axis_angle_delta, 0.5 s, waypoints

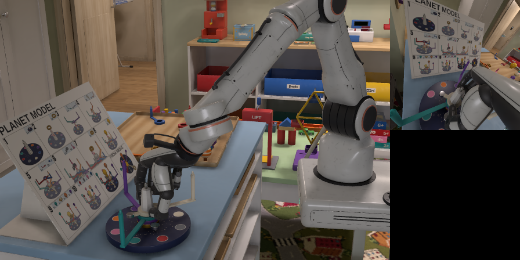R 541 357 47, 21 16 -97, 60 -80 0, 22, tips 24 36 155, 24 95 157, 9 64 89, -14 61 80, -31 59 72. Base. Camera 268 1311 590, 16 -93 -33, -99 -16 -2

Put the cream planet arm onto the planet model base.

position: 0.0 0.0 0.0; gripper: 2.7; thumb: 0.0 -0.4 0.0; index: 0.0 0.3 0.0; middle: 0.0 -0.1 0.1; ring: 0.0 0.0 0.0; little: 0.1 0.0 0.0
